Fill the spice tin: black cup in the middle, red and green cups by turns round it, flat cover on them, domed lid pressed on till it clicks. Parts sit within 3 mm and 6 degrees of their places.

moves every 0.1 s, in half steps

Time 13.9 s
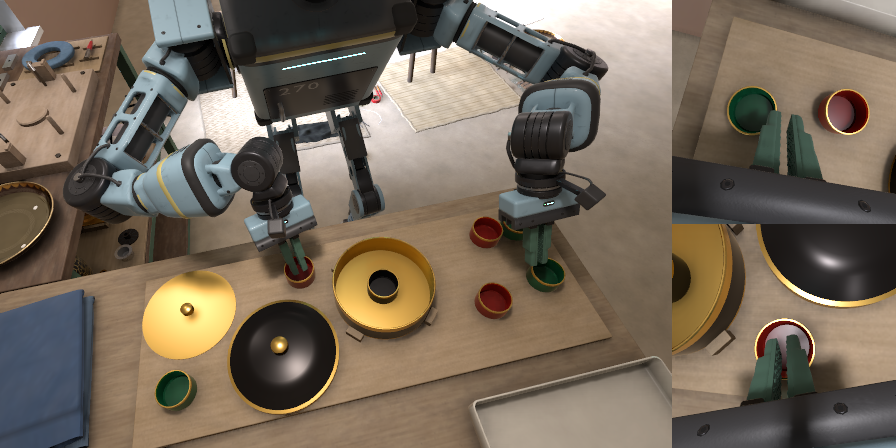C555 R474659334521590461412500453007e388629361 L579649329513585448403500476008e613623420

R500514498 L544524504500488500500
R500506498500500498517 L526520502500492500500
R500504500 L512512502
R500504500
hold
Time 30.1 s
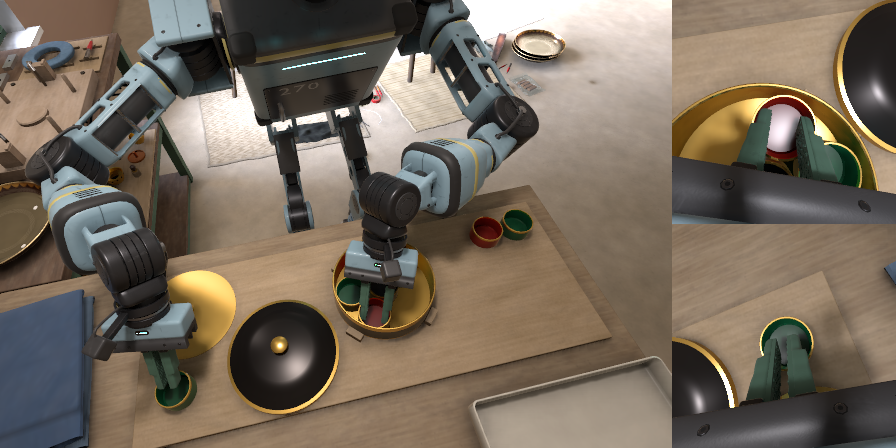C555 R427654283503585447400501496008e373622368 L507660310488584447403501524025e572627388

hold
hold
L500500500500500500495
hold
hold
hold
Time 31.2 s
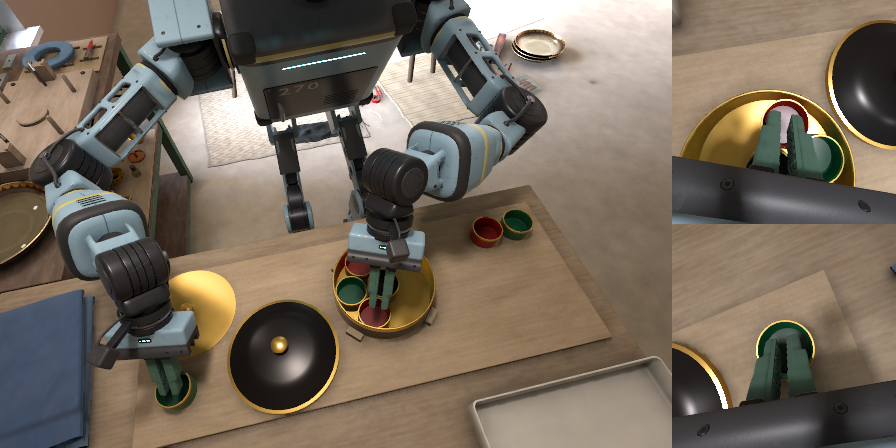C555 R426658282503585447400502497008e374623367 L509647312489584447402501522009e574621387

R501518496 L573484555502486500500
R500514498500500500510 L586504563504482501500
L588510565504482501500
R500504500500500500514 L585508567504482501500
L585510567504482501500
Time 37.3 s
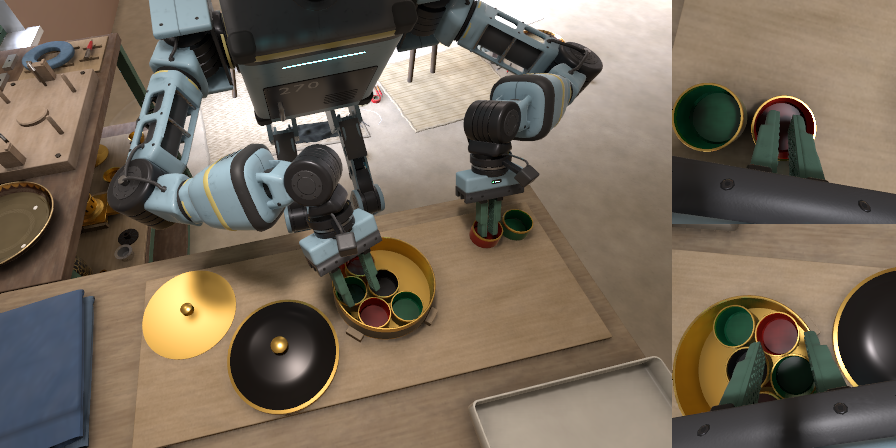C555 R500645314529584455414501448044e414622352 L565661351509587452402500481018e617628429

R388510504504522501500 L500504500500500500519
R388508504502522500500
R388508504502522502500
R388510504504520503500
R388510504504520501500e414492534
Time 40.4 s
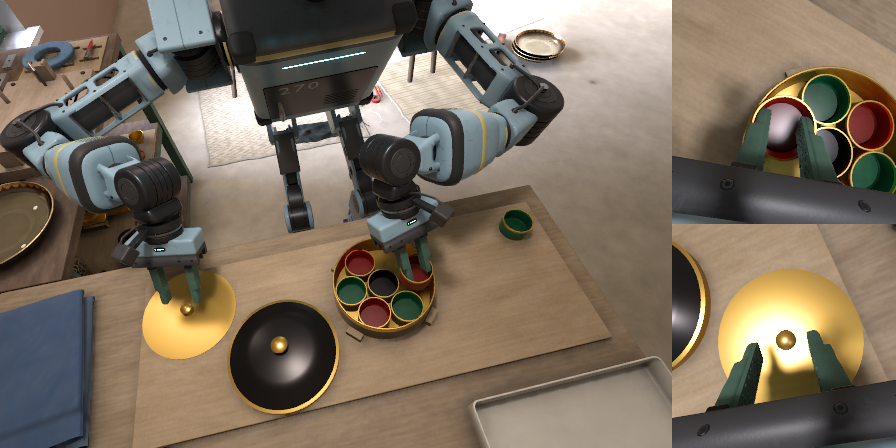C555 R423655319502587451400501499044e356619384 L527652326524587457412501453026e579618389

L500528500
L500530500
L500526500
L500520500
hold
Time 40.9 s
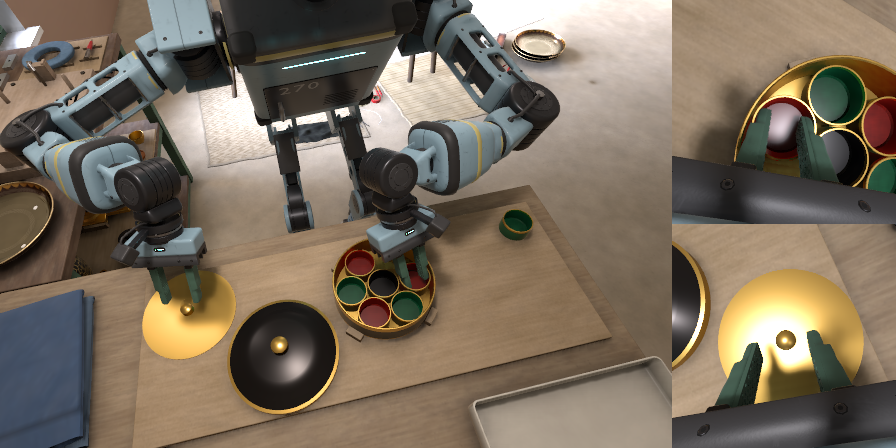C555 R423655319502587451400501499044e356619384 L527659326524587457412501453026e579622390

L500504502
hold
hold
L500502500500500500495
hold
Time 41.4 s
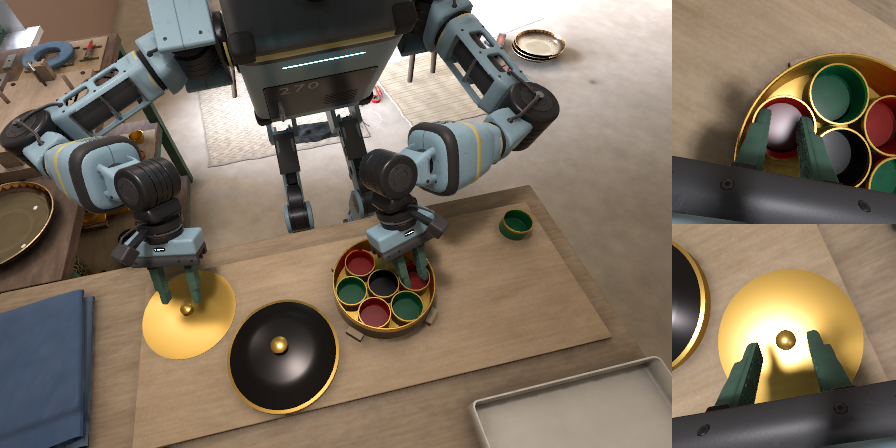C555 R423655319502587451400501499044e356619384 L527660327524587456412500453024e580622390

L500502500
hold
L500492500500500500488
L500462500
L504430501
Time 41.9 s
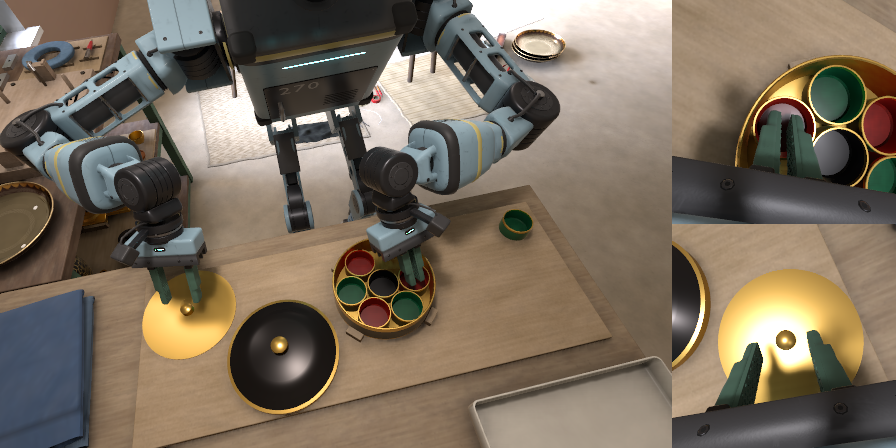C555 R423655319502587451400501499044e356619384 L527657327524587457412501453008e580620390

L522422513e524454503
L547436527502504500500e550446519
L571466540502506502500e575464541
L590494551504508503500e590490561
L595510556504508503500e592506574
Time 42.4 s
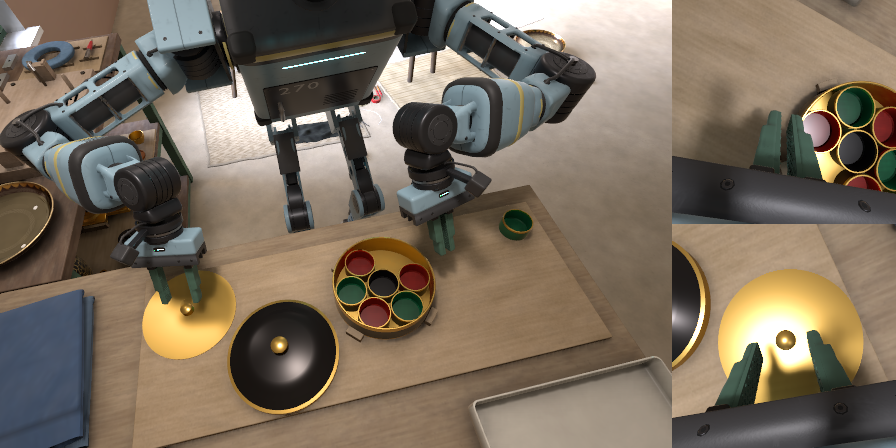C555 R423655319502587451400501499044e356619384 L541644335521588457410500457008e595611397

L597508556504508503500
L595508558504508501500
L595508556502508500500
L593510554502508502500
L589510553504506503500
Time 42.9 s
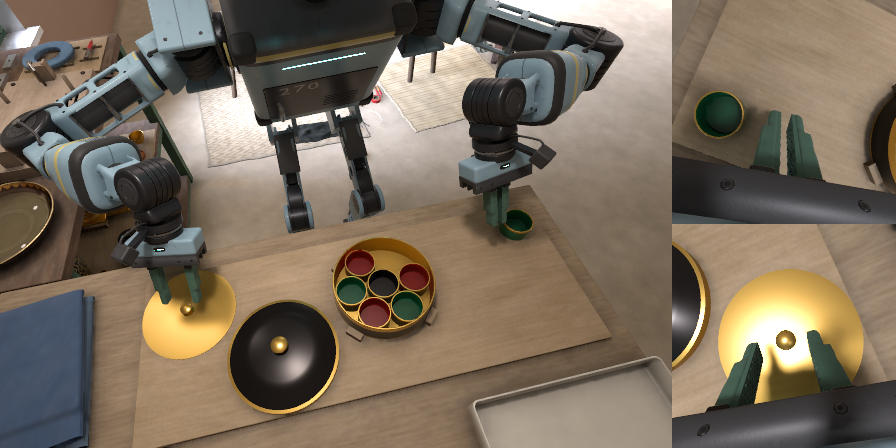C555 R423655319502587451400501499044e356619384 L567646350516589457407500464008e616613422

L572520545504506501500
L552530532502506500500
L532530517
L517524508500502500500
L506514503
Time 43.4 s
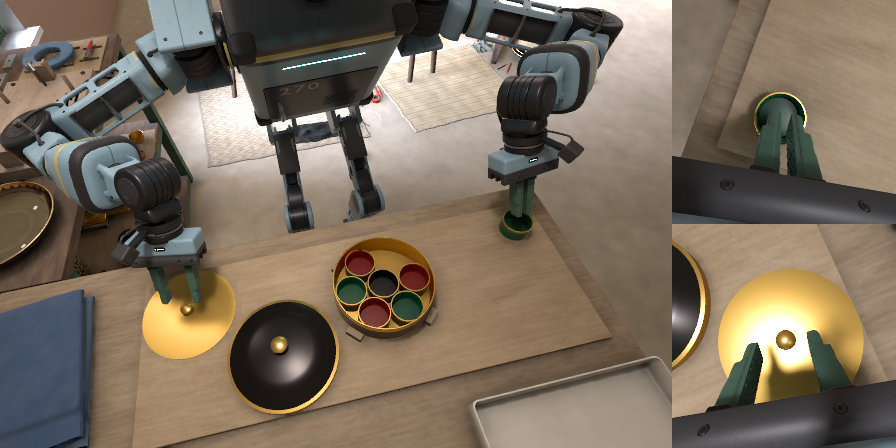C555 R423655319502587451400501499044e356619384 L580653357514589458405499468008e623614438

hold
hold
hold
L501510496
L501520494
L503524492
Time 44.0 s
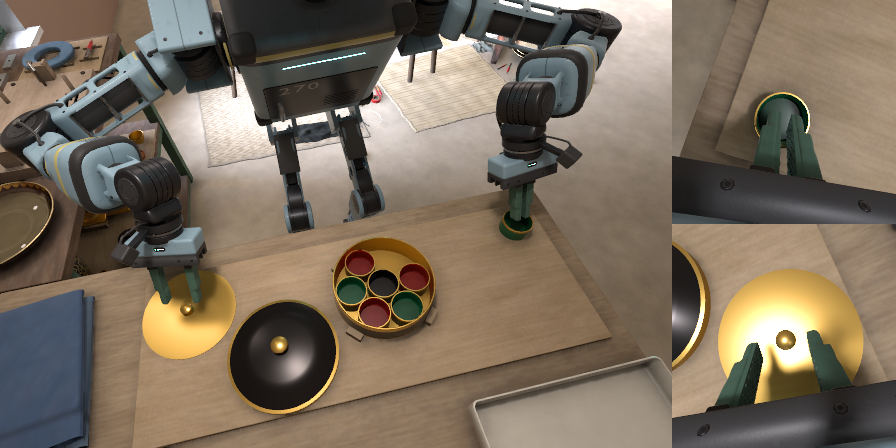C555 R423655319502587451400501499044e356619384 L580656357514590458405500468008e623615438

L503524494
L501522496
L500516498500500500510
L500510498
L500506500500500500521
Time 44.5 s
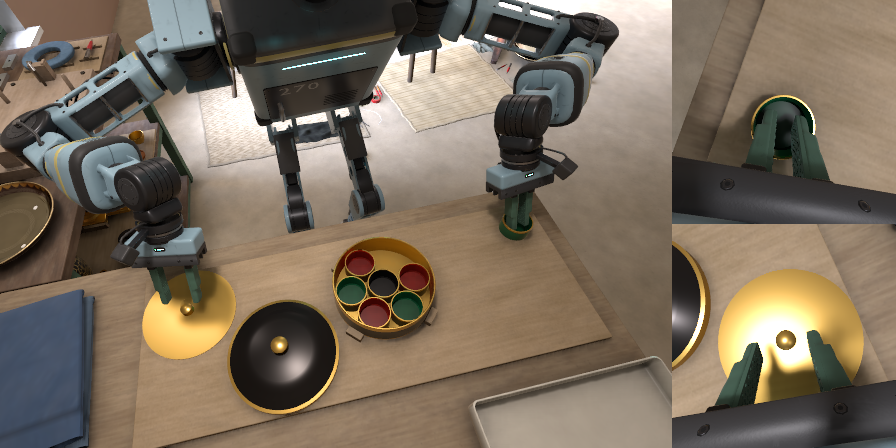C555 R423655319502587451400501499044e356619384 L581661355514590458405500468018e623617438

hold
L500504502
hold
hold
hold
L500500500
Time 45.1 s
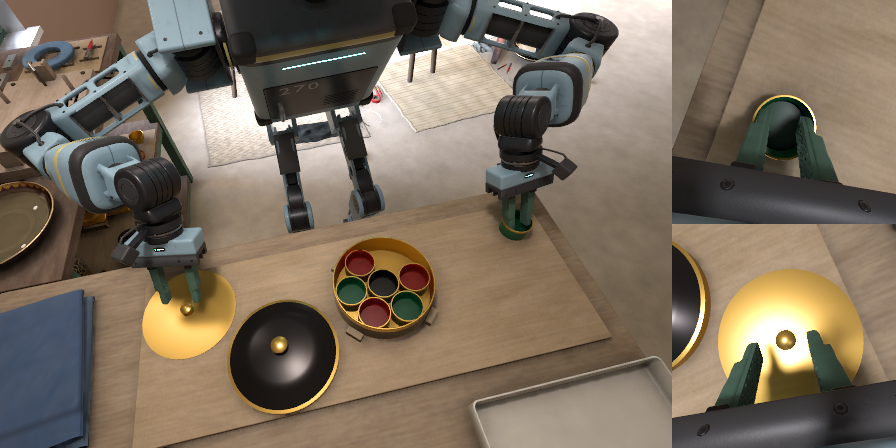C555 R423655319502587451400501499044e356619384 L581661355514589457405499468026e623617438

L494482499
L482462495502502500500
L454448485500512500500
L427446475500520500500
L407456471500522500500e470486427
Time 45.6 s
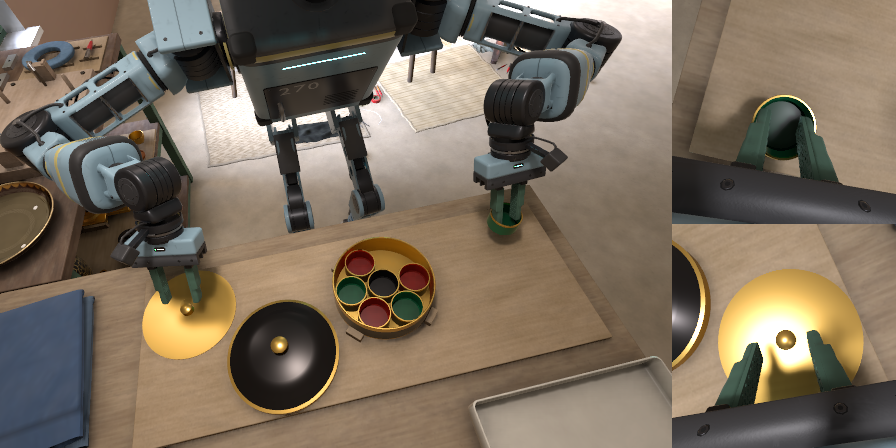C555 R423655319502587451400501499044e356619384 L569650352509590457403499477026e620615430

L397468469500522500500
L396476467500524500500
L396482467500524500500
L393482469500524500500
L393484469500522500500
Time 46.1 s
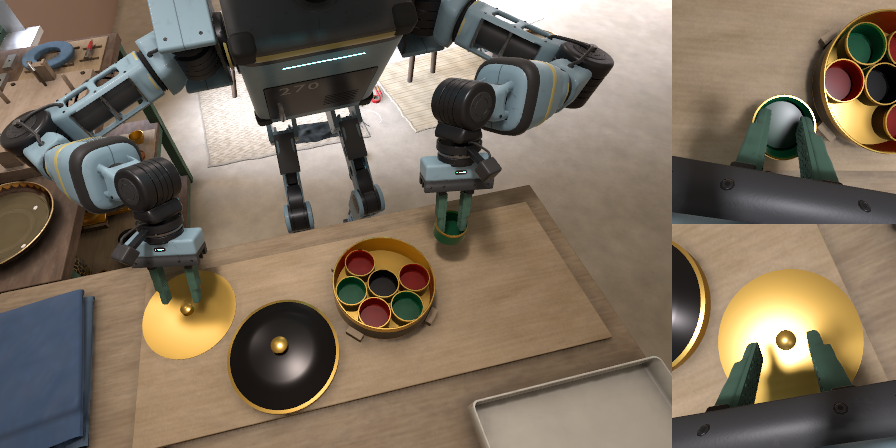C555 R423655319502587451400501499044e356619384 L540644344500590456400500499026e606614408

L395490469500520500500e435490434
L399496469500520500500
L415504474500522500500
L436514481500522500500
L461516488498516502500
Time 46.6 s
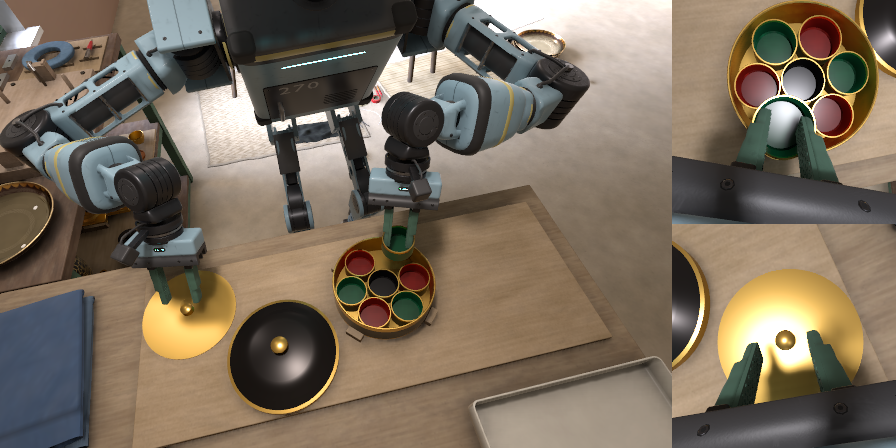C555 R423655319502587452400501499044e356619384 L517645337492590457402500519026e590613394

L480514495498510502500
L492508499500506500500
hold
hold
hold
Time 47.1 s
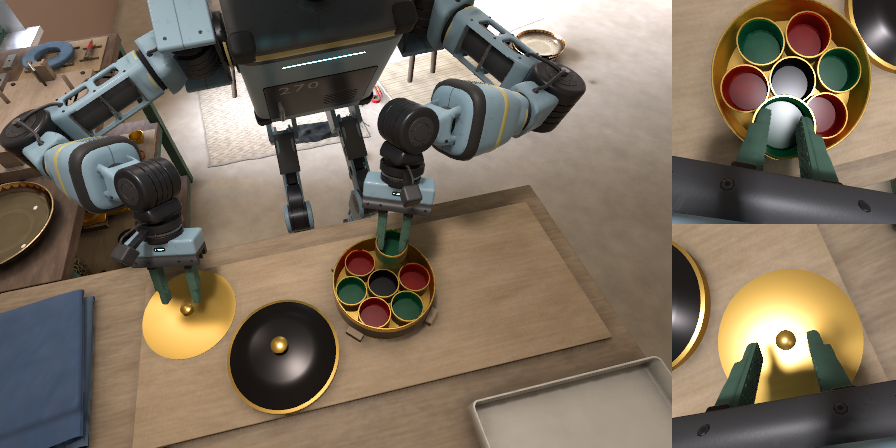C555 R423655319502587451400501499044e356619384 L516647337490590457402500522026e589614394

L502510502498500502500
L501520504
L501522506498500502500
L501522504
L502522502
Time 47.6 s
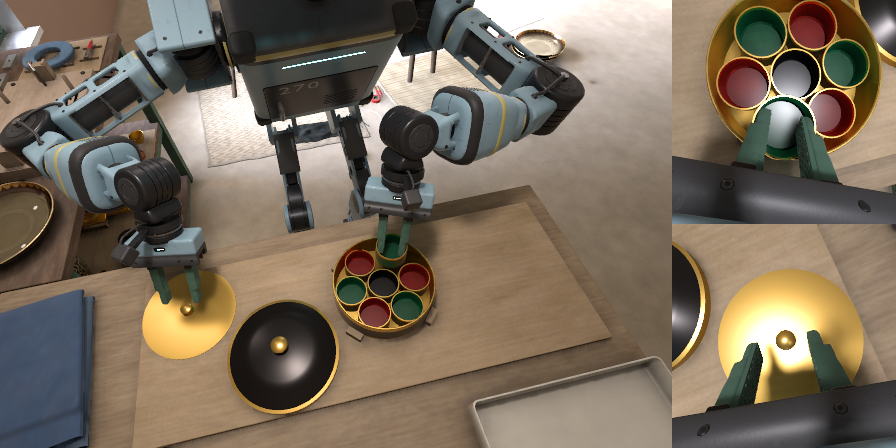C555 R423655319502587451400501499044e356619384 L516652338489589456402499522026e590617395

L500524500
L500528500
L500530500
L500526500
L500520500
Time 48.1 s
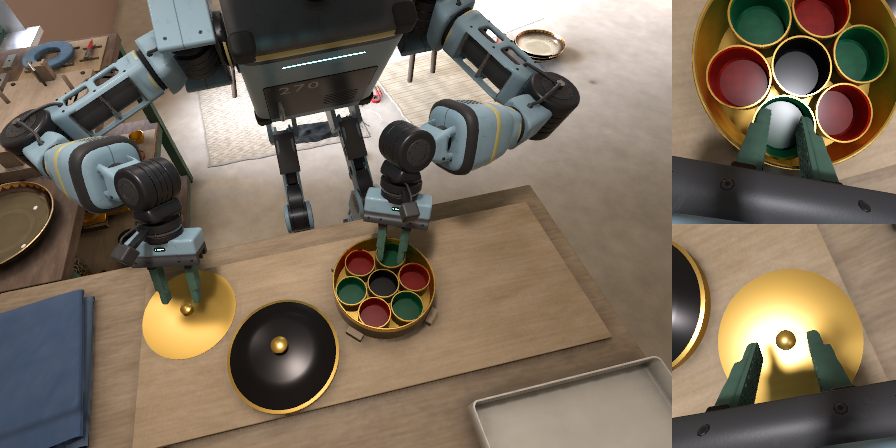C555 R423655319502587451400501499044e356619384 L516659338489589456402499522026e590622396

L500510500
L500502500
hold
hold
L500500500500500502495
hold
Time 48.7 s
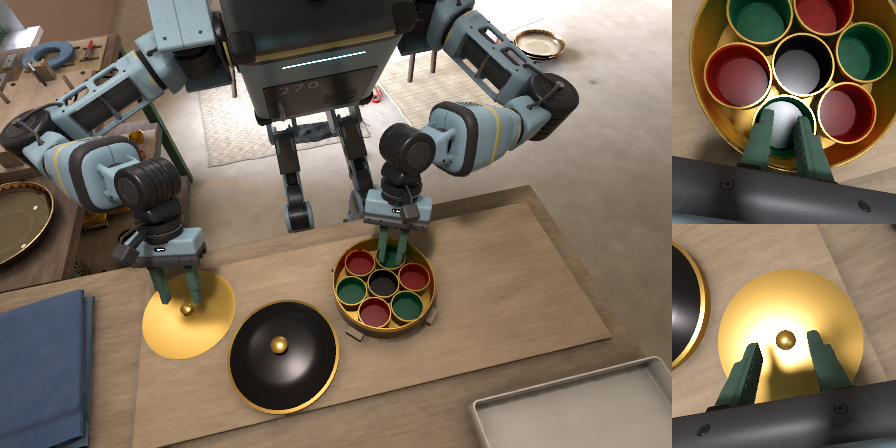C555 R423655319502587451400501499044e356619384 L516660338489589456402499522021e591622397

L500500500500500500500
hold
R500506498 L500482500500500500488
R499516494 L500452500e501470492
R499524492 L514432502500496500500e510460497
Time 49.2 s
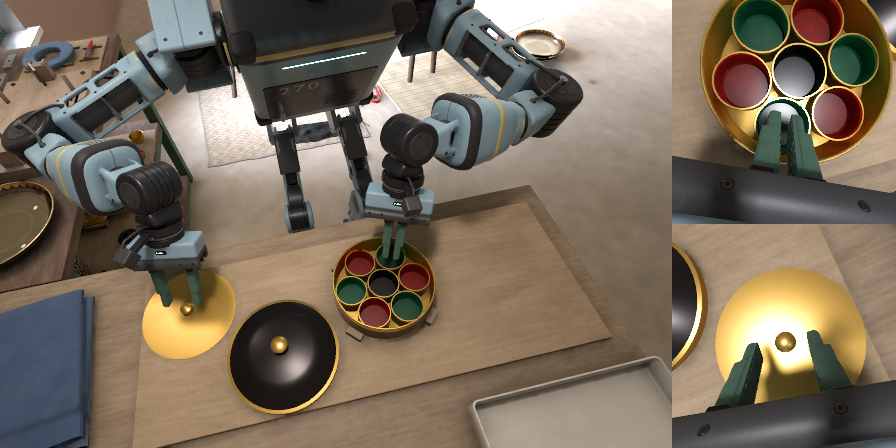C555 R423658318502587452400501499044e356619384 L516653338489589455402499522008e591620396

R499526492 L537430507500492500500e523460509
R501524494 L565438509500486500500
R502522498 L583454512500482498500
R500516498500500500467 L593462513500480498500
L593466513500480500500
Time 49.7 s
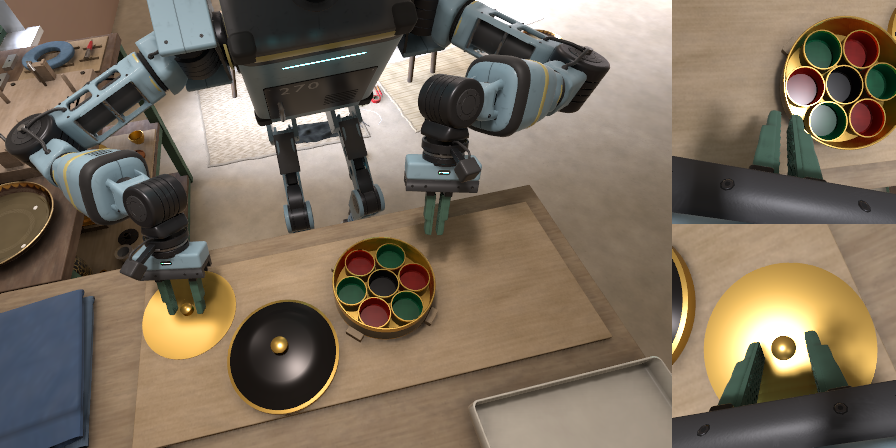C555 R423663317502587452400501499033e357621384 L536639341496589454400499507008e601612403

L591466515500480500500
L589466513498480500500
L575480511500482498500
L559502510500484498500
L542516506500488498500
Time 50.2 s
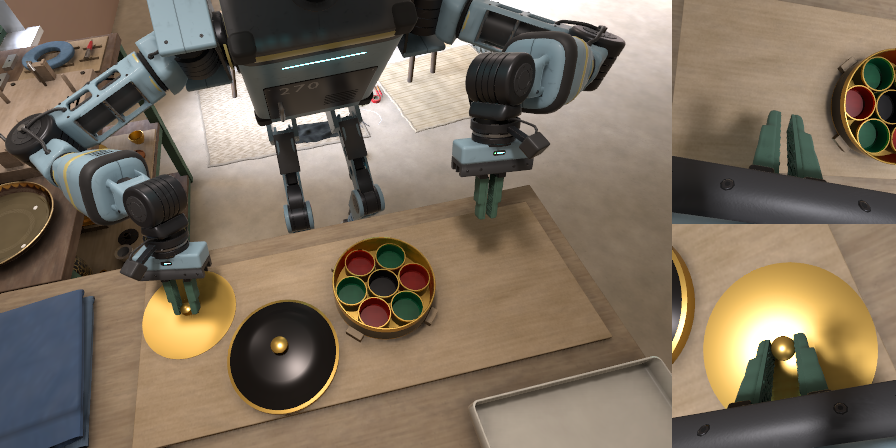C555 R423663317502587452400501499021e357621384 L556635344504588454400500490008e611609414

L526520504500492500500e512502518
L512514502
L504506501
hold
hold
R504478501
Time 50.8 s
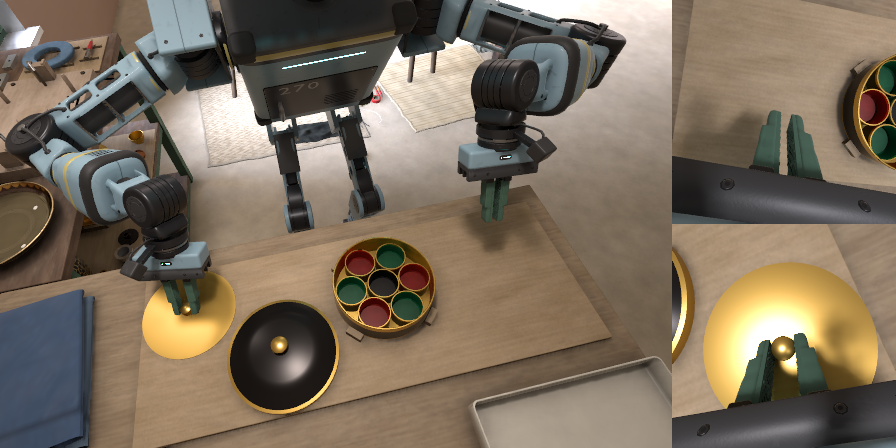C555 R423663317502588452400501499021e357621384 L559637344505588454401500488008e613610417

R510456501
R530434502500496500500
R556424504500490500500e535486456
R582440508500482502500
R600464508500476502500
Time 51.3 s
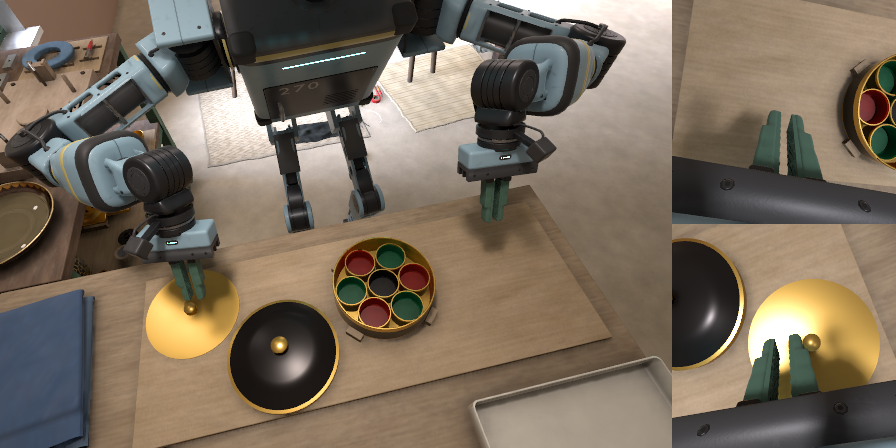C555 R435648318505587452400501491011e364619375 L559637344505589454401500488008e613610417

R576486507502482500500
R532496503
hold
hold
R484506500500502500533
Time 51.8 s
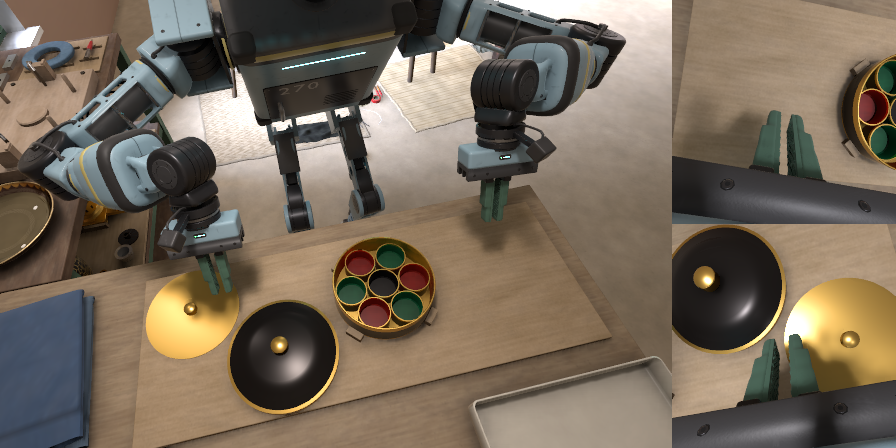C555 R444646319509588453401501483011e370620370 L559637344505588454401500488008e613610417

R467512501500504500500
R445520500500508500500
R431528500500512500500
R433530501500514500500
R445528500500512500500
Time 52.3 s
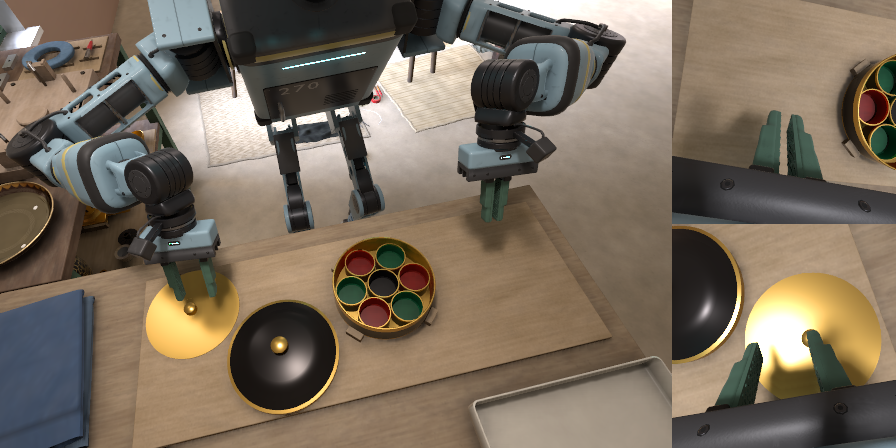C555 R430651319505588452400501492044e360620379 L559637344505588454401500488008e613610417

R464524501500510500500
R478518501498508500500
R490508501
R498502500500502500500
R500500500
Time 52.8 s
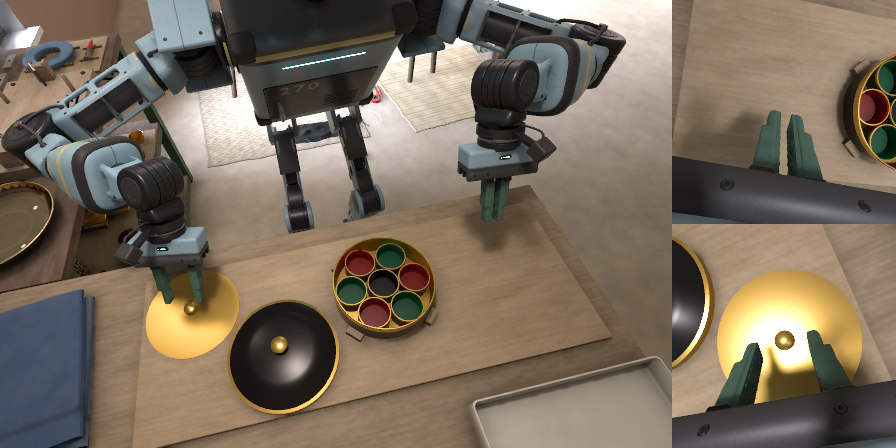C555 R424655319502587451400501498044e357619383 L559637344505588454401500488008e613610417

hold
R500502500
R501512496
R501522492
R501526492
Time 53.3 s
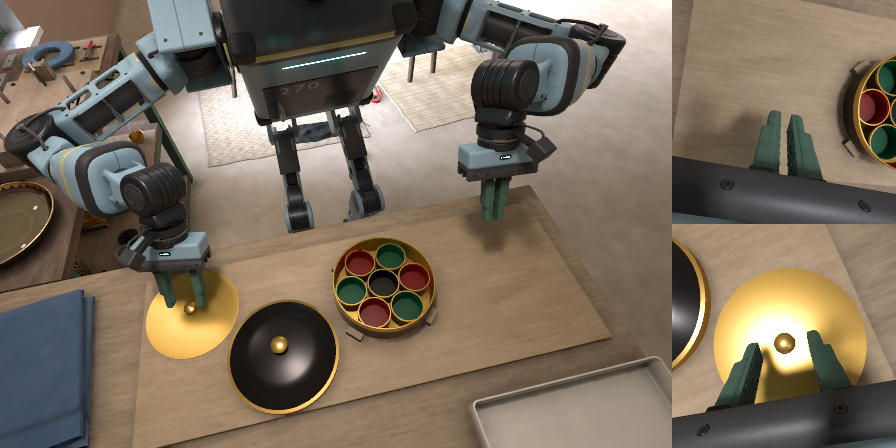C555 R425658318502587452400501498044e357620383 L559637344505588454401500488008e613610417

R501526494
R501524496
R500518498
R500510500
hold
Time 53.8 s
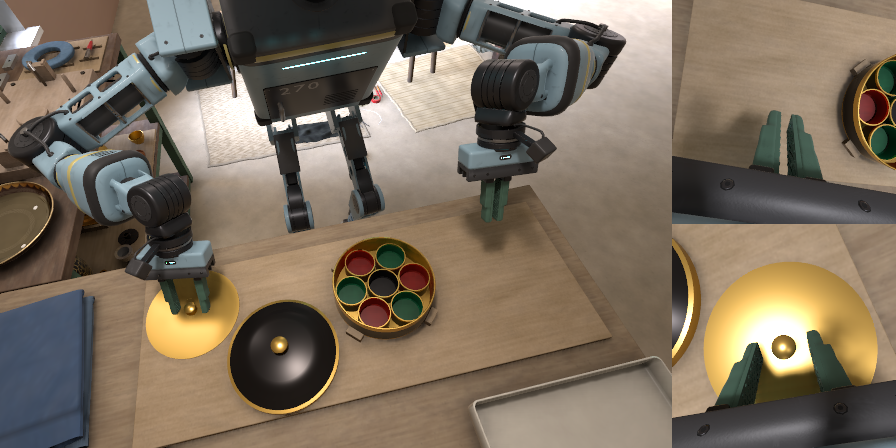C555 R425663317502588452400501498044e358622383 L559637344505588454401500488008e613610417

hold
R500500500500500500467
hold
hold
hold
hold
